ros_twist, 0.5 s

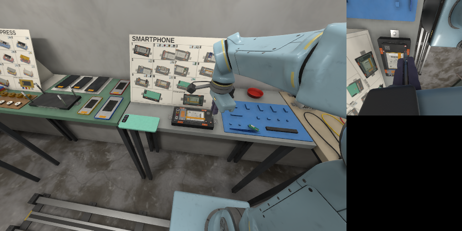R 387 95 100, 0 -2 -100, -96 -26 0, 7. Base. Head 8 46. Camera 20 196 427, 69 10 -72, 14 -99 0

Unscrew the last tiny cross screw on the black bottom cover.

twist: {linear: {x: 0.000, y: -0.005, z: -0.004}, angular: {x: 0.00, y: -0.01, z: -1.29}}
gripper: {position: 0.000}
cmd_vel: {linear: {x: 0.000, y: 0.000}, angular: {z: 0.000}}
head: {pan: 0.00, tilt: 0.00}
